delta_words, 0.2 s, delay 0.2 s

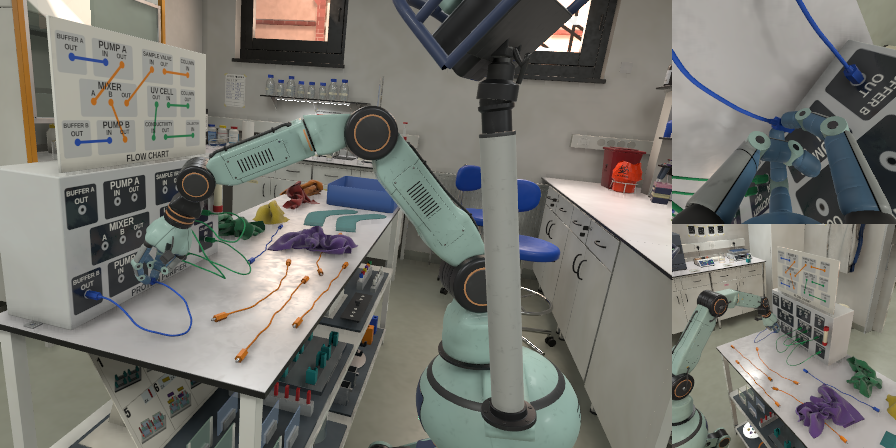R -369 381 877, -43 90 8, -88 -44 19, 18, tips 0 28 102, 10 -1 141, -12 -3 142. Base. Camera 455, 2 25 97, 100 -8 0

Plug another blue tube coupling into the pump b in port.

R left 34 down 9 away 7 ccw 3 close 3t500500500i480496487m520498489 B500500500
